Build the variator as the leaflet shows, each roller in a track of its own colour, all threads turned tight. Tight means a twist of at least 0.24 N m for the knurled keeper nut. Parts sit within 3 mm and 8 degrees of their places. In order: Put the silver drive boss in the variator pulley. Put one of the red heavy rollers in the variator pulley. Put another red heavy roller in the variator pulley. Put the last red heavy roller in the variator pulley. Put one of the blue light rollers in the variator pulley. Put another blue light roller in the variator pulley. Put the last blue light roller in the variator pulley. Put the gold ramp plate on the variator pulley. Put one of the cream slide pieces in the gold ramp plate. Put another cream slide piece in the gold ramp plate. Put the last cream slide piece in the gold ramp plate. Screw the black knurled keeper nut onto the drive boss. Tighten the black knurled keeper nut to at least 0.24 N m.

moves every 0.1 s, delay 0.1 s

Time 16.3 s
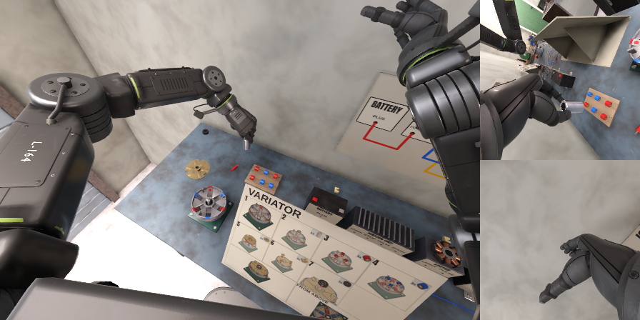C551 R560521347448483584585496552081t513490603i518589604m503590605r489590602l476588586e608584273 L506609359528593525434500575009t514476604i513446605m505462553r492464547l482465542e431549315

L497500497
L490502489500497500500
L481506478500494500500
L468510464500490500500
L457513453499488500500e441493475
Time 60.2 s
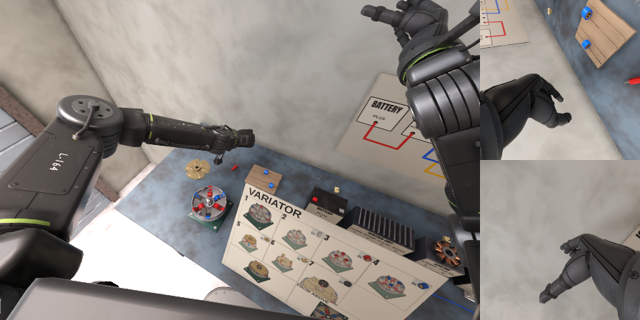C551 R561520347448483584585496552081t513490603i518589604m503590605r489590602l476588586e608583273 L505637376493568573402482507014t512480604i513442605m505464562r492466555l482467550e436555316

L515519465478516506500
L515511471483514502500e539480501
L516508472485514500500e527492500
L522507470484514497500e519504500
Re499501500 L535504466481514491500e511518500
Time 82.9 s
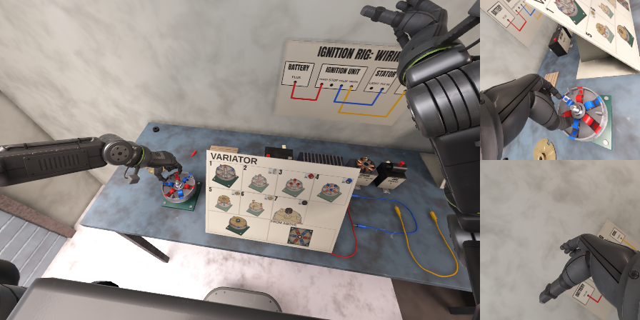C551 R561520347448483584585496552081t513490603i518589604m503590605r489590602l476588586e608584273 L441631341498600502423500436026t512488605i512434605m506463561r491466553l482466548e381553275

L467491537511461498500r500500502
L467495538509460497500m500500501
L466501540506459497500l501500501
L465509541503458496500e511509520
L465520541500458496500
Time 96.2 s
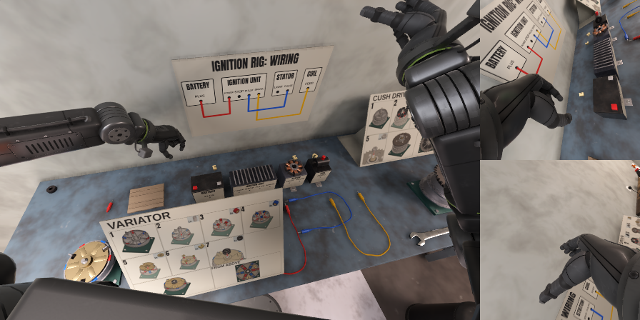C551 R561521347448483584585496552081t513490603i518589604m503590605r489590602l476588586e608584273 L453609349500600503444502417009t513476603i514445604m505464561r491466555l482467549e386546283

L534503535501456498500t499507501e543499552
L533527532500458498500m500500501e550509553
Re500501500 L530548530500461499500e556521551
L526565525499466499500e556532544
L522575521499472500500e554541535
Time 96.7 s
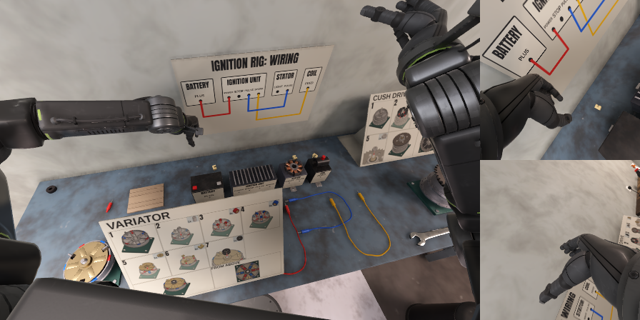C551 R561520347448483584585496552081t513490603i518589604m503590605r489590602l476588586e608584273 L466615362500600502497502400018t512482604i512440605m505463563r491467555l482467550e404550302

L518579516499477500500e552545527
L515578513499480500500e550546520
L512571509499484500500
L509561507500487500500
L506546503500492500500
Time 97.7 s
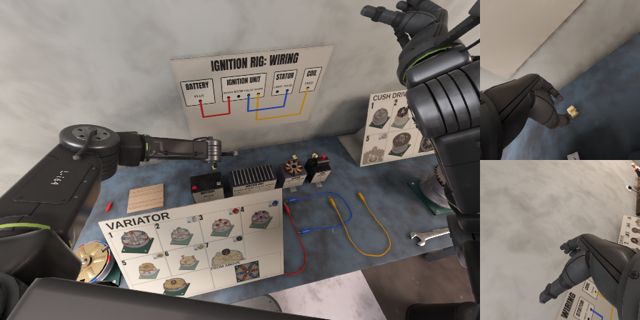C551 R561520347448483584585496552081t513490603i518589604m503590605r489590602l476588586e608584273 L474654370500600500532500405018t512482604i512440605m505463563r491467555l482467550e426572310

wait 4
L499499498
hold
hold
hold
L498508499500499501500
L497516499500498501500
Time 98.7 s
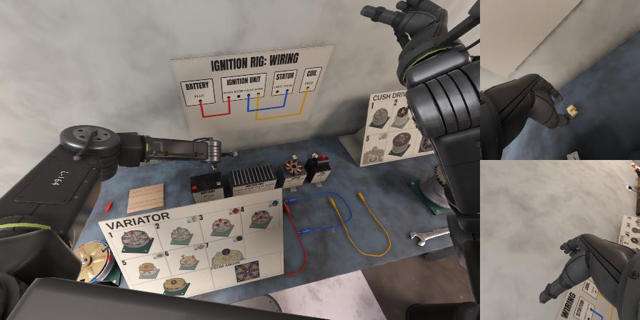C551 R561520347448483584585496552081t513490603i518589604m503590605r489590602l476588586e608584273 L473655370500600500532500405018t512482604i512440605m505463563r491467555l482467550e426572310

L498520498
L498518498
L499513498
L499508499
L500505499
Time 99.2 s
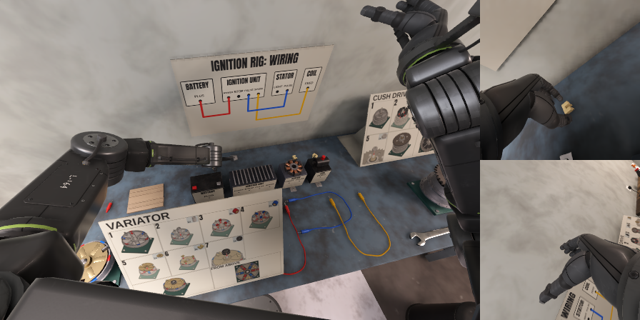C551 R561520347448483584585496552081t513490603i518589604m503590605r489590602l476588586e608584273 L473661369499600500534500406018t512482604i512440605m505463563r491467555l482467550e428577310

hold
hold
hold
hold
L500499499501500499500t500495500i500506500
L501500499
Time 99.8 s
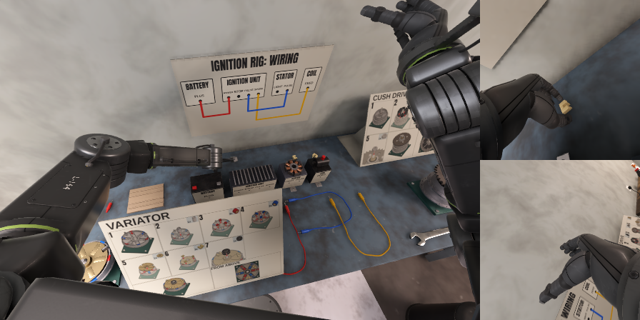C551 R561520347448483584585496552081t513490603i518589604m503590605r489590602l476588586e608584273 L473663370499600500534500406018t512482604i512440605m505463563r491467555l482467550e429577310

Lt500495500i500506500
Lt500496500i500506500
Lt500496500i500506500
Lt500501500i500502500
Lt501496499i501506498m500500499r500499500l500500499
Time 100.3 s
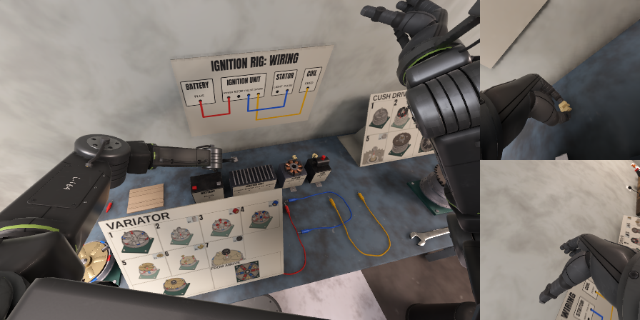C551 R561520347448483584585496552081t513490603i518589604m503590605r489590602l476588586e608584273 L473663370500600500534500406009t512477605i513447606m505463563r491467555l482467550e429577309

L499497499t501491497i502510496m500500497r500499498l500500498e502496502
L499487499t501487496i502511496r500500497l501500498
L500473499m500500497r500500498l501500498
L499456499t501487497i501511497m500500497r500500498l501499498
L500444499r500500498e482468503
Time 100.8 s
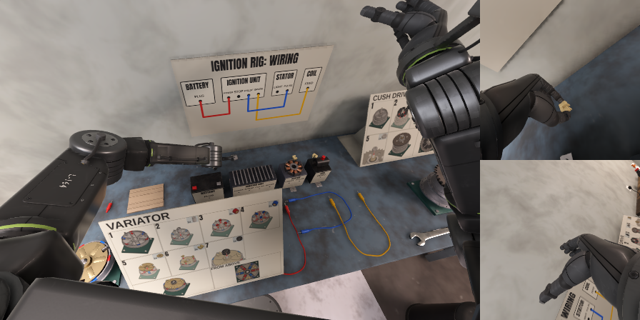C551 R561521347448483584585496552081t513490603i518589604m503590605r489590602l476588586e608584273 L473658370500600501534501406008t512476604i513449605m505463559r492466553l482467548e428575310

L499443499m500500497r500500498l500500498e484468503
L499450499e487471502
L500467499i502512496m500500498r500500498l500500498
L500482499m500500498r500500498
hold
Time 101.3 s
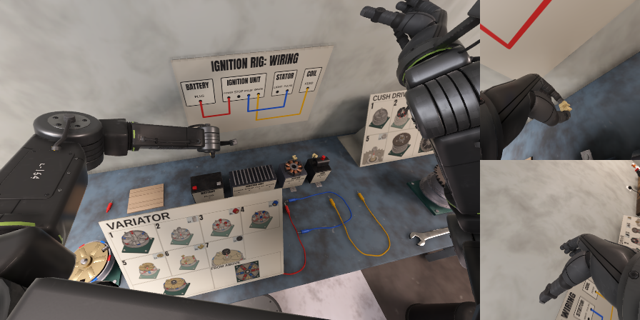C551 R561521347448483584585496552081t513490603i518589604m503590605r489590602l476588586e608584273 L473640370500600501534501406008t513476604i513448606m505463555r492466550l482467545e421564311

Lm500500498r500499498l500499498
hold
hold
B500500503
B500500511
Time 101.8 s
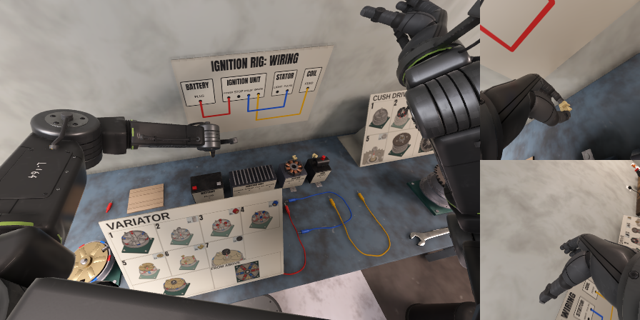C551 R561521347448483584585496552081t513490603i518589604m503590605r489590602l476588586e608584273 L473639370500600501534500406008t512476604i513448606m505463554r492465548l482466543e421563311

Lm500499499r500499499l500499500 B500500523
B500500535
B500500546
B500500556
B500500565
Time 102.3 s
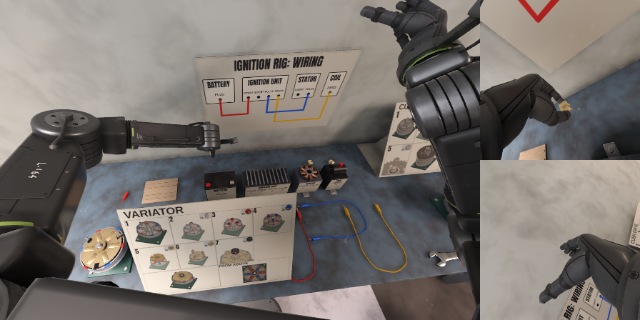C551 R561521347448483584585496552081t513490603i518589604m503590605r489590602l476588586e608584273 L473639370500600500534500406008t512476604i513448606m505462553r492465547l482465543e421563311

B500500572
B500500576
B500500578
B500500579
B500500578
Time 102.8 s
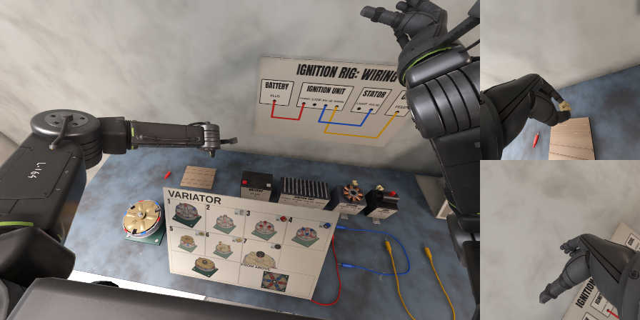C551 R561521347448483584585496552081t513490603i518589604m503590605r489590602l476588586e608584273 L473639370500600500534500406008t512476604i513448606m505462553r492465547l482465543e421563311

B500500574
B500500569
B500500562
B500500553
B500500542
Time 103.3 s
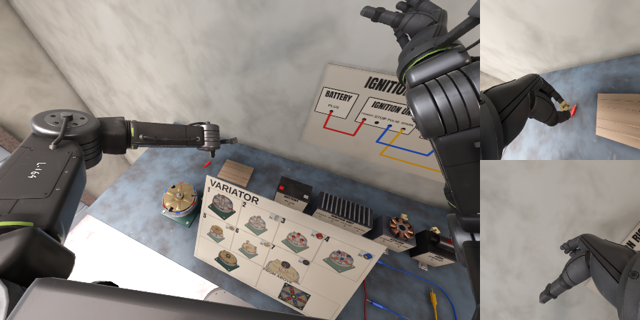C551 R561521347448483584585496552081t513490603i518589604m503590605r489590602l476588586e609584271 L473639370500600500534500406008t512476604i513448606m505462553r492465547l482465543e423563312

B500500530
B500500518
hold
hold
hold
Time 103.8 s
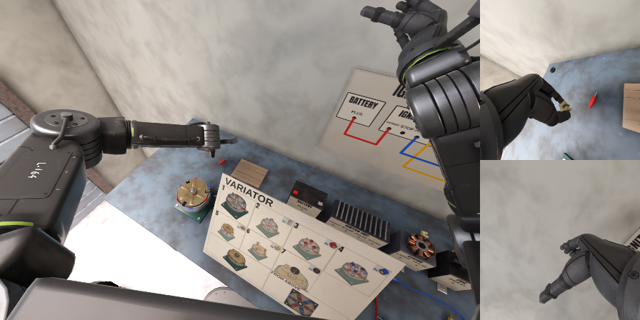C551 R561521347448483584585496552081t513490603i518589604m503590605r489590602l476588586e608584273 L473639370500600500534500406008t512476604i513448606m505462553r492465547l482465543e421563311

hold
hold
L497485493502507500500
L495470487503516500500
L491450480505526500500
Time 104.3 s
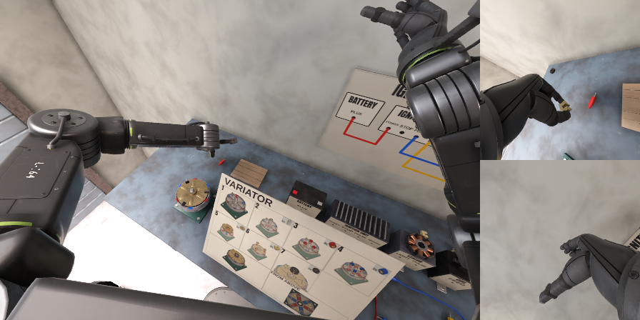C551 R561521347448483584585496552081t513490603i518589604m503590605r489590602l476588586e608584272 L473636368500600502528502404008t512476604i513448606m505462553r492465547l482465543e418561310

L489439474506534500500e449463475
L488437470507540501500
L488443468506543502500
L488453467505544503500
L487463467504545503500
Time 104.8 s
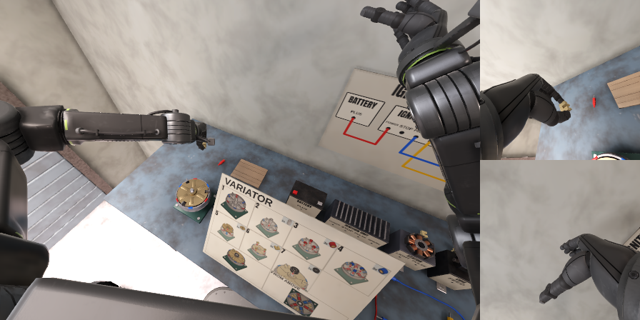C551 R561521347448483583585496552081t513490603i518589604m503590605r489590602l476588586e608584273 L468614358501600510477510403008t512476604i513448606m505462553r492465547l482465543e398549298

L487473467503545504500
L487481467502545504500e472484466
L488488467501545505500e478485471
L488494468500545504500e482492475
L488499469500545504500e485502479
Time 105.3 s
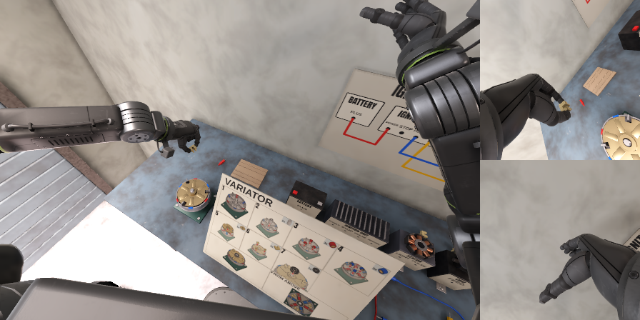C551 R561521347448483583585496552081t513490603i518589604m503590605r489590602l476588586e608584273 L463607345500599511425508434008t512476604i513448606m505462553r492465547l482465543e387543284

L488504469499545504500
L488509469499545504500
L489516469498545504500
L489524468497545503500
L489533469496545503500
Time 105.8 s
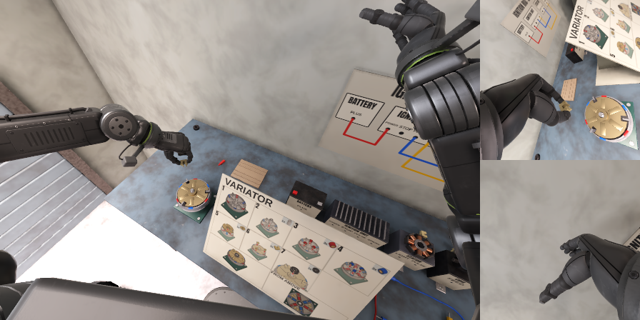C551 R561521347448483584585496552081t513490603i518589604m503590605r489590602l476588586e608584273 L459612334500600510401501488008t512476604i513448606m505462553r492465547l482465543e384547280

L488545469494545503500
L489555470493543502500e516517524
L491558474493537502500
L493554479495529501500
L495542486497519501500
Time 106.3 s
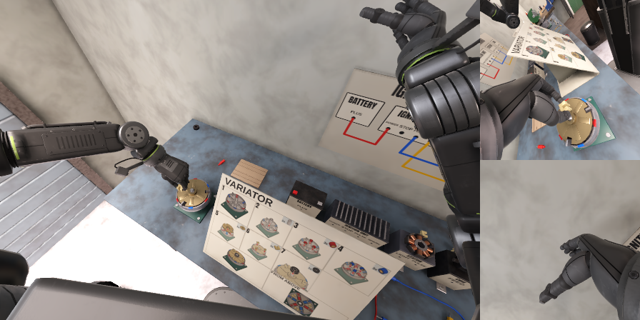C551 R561521347448483584585496552081t513490603i518589604m503590605r489590602l476588586e608584273 L455629323500600502407500538008t512476604i513448606m505462553r492465547l482465543e387552285

L497529491
L499516495
L500507497500502500500
hold
hold
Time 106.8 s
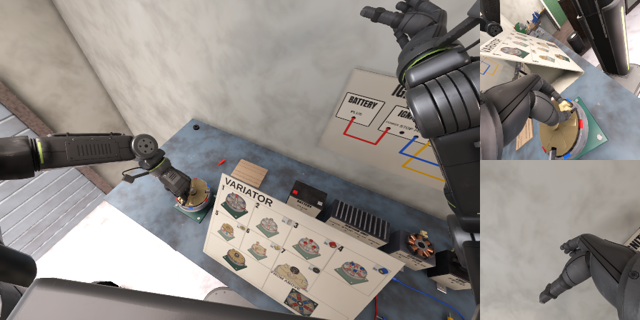C551 R561521347448483584585496552081t513490603i518589604m503590605r489590602l476588586e608584273 L454639321500600500413500549008t512476604i513448606m505462553r492465547l482465543e391557289

hold
hold
L501504499499498500500t502488497r499499500
L501508498
L501511498498498500500
L501511498
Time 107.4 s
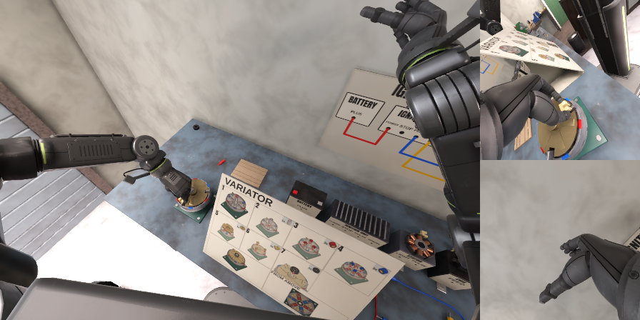C551 R561521347448483584585496552081t513490603i518589604m503590605r489590602l476588586e608584273 L454641321500600499412501548008t513476604i513448606m505462553r491464547l481465543e391558290

L501511499
L500510498
hold
L500503498
hold
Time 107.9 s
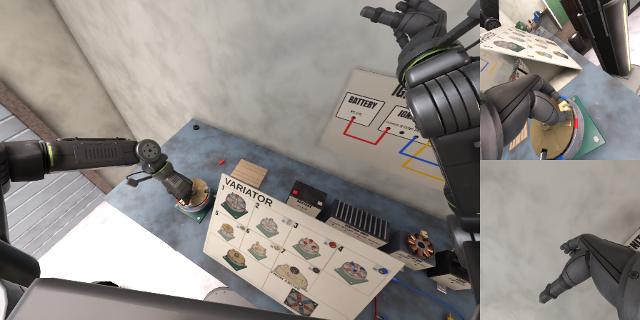C551 R561521347448483584585496552081t513490603i518589604m503590605r489590602l476588586e608584273 L454644321500600498412501548008t513476604i513449606m505462553r491464547l481465543e392560291

hold
L500494499
L500487499
L500483499e497491498
L500484498e497491498
L500489498e499493500
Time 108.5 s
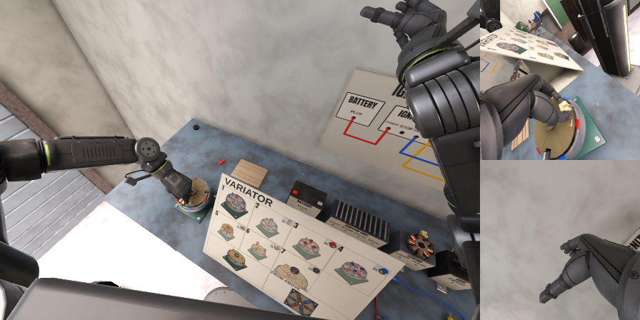C551 R561521347448483584585496552081t513490603i518589604m503590605r489590602l476588586e608584273 L454641321500600498412501548008t513476605i513449606m505462553r491464547l481465543e391558290

hold
hold
hold
hold
hold
L501504500500501499500
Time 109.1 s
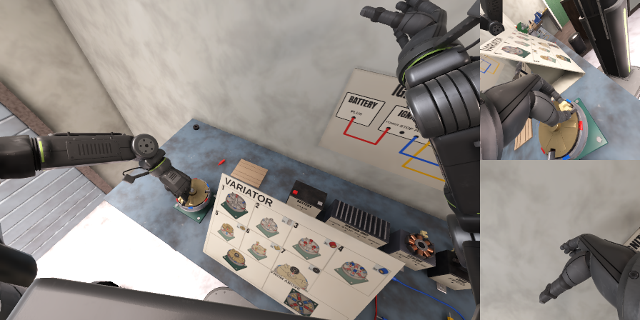C551 R561521347448483584585496552081t513490603i518589604m503590605r489590602l476588586e608584273 L454639320500600498412501548008t513476605i513449606m505462553r491464547l481465543e391557290

L501509500500502499500
L501512500
L500512499
L500511499
L500510498
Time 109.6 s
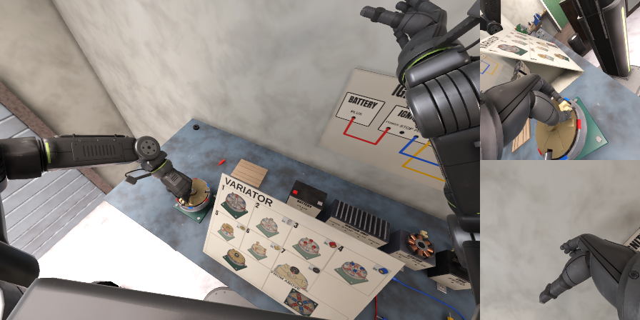C551 R561521347448483584585496552081t513490603i518589604m503590605r489590602l476588586e608584273 L454642321501600498413502549008t513476605i513449606m505462553r491464547l481465543e392559291

hold
hold
hold
hold
L500495499
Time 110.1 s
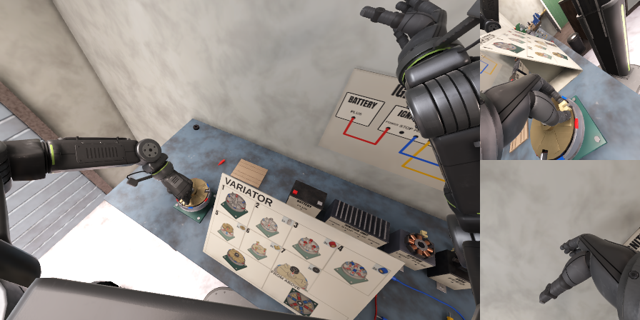C551 R561521347448483584585496552081t513490603i518589604m503590605r489590602l476588586e608584273 L454644321501600498413502549008t513476605i513449605m505462553r491464547l481465543e393560291

L500487499
L500484499
L501484499
L501489498
L500494499
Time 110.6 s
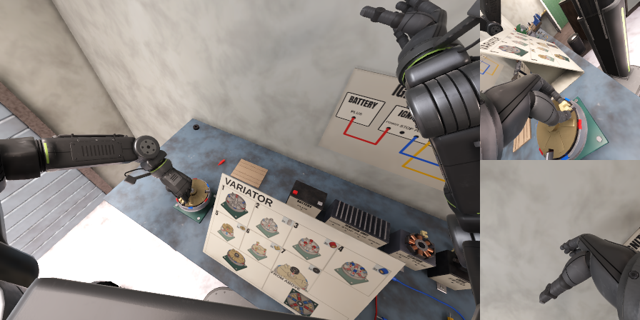C551 R561521347448483584585496552081t513490603i518589604m503590605r489590602l476588586e608584273 L454640321501600498413502549008t513476605i513449605m505462553r491464547l481465543e391558290

hold
hold
hold
hold
L500504499
L500508499499501500500
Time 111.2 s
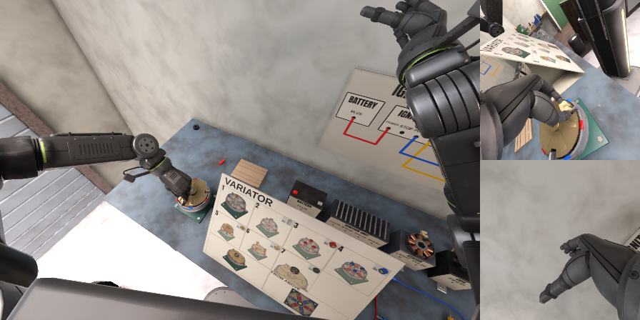C551 R561521347448483584585496552081t513490603i518589604m503590605r489590602l476588586e608584273 L454639321501600498413502549008t513476605i513449605m505462553r491464547l481465543e391558290

L500511499
L500512498
L501511498
L501509498
L500506499e503501503
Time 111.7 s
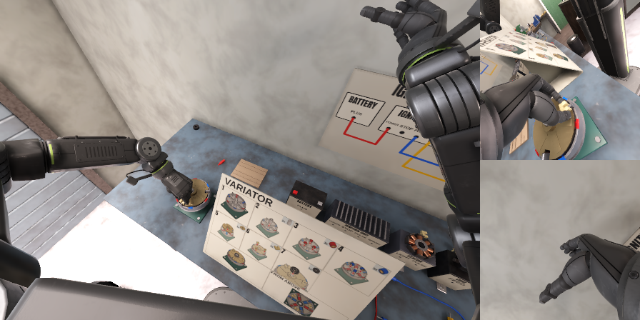C551 R561521347448483584585496552081t513490603i518589604m503590605r489590602l476588586e608584273 L454643321501600497413503550008t513476605i513449605m505462553r491464547l481465543e393560291

Lt500488496e503500503
hold
hold
hold
L500494498
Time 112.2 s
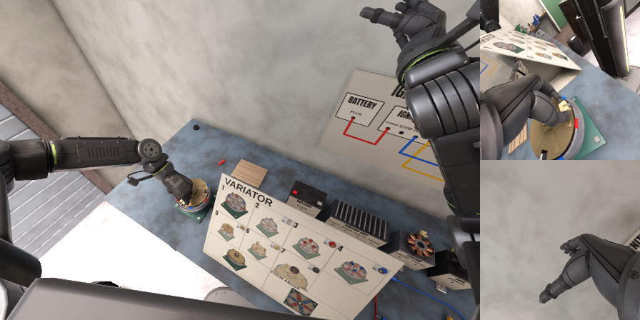C551 R561521347448483584585496552081t513490603i518589604m503590605r489590602l476588586e608584273 L454645321501600497413503550008t513476604i513449605m505462553r491464547l481465543e393560292

L500487498
L500483499
L500484499
hold
L500494498
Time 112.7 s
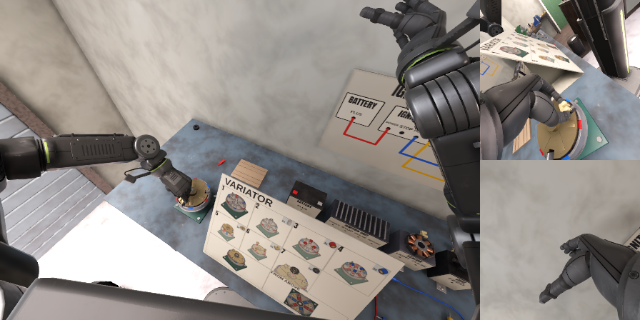C551 R561521347448483584585496552081t513490603i518589604m503590605r489590602l476588586e608584273 L454640321501600497413503550008t512476604i513449605m505462553r491464547l481465543e392558290

hold
hold
hold
L500503500499498499500
L500508500498496499500
L500511500498496499500
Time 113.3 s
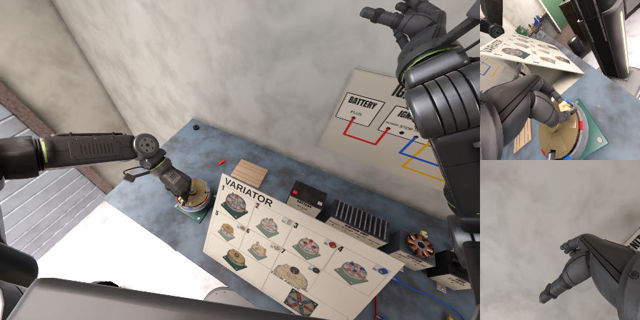C551 R561521347448483584585496552081t513490603i518589604m503590605r489590602l476588586e608584273 L454640321502600496413503549008t512476604i513449606m505462553r491464547l481465543e392558290

L500512499
L500511499
L500510498
L501507498
hold
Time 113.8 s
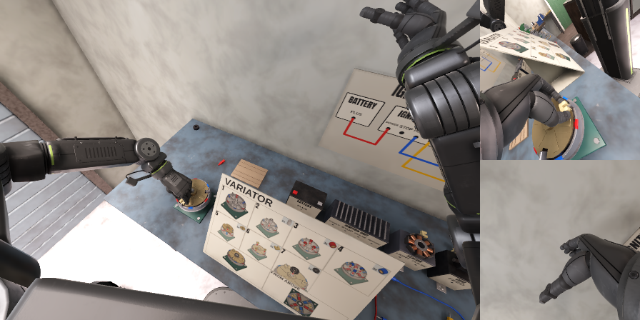C551 R561521347448483584585496552081t513490603i518589604m503590605r489590602l476588586e608584273 L454644321502600495412505547008t512476604i513449605m505462553r491464547l481465543e393561291

L500502499
L500502499
hold
hold
L500501499t501494499i501506498
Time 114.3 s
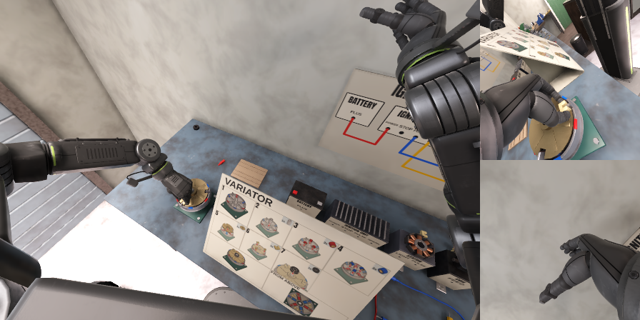C551 R561521347448483584585496552081t513490603i518589604m503590605r489590602l476588586e608584273 L454645321502600495412504547008t512476604i513449605m505462553r491464547l481465543e393561291

Lt499500500i500501500
Lt500501500i500499500
Lt500502500i500499500
Lt500502500i500498500
L500497499t500503500i500497500
L500486499t501505500i500493500m500502503r500502502l500502502e498490500
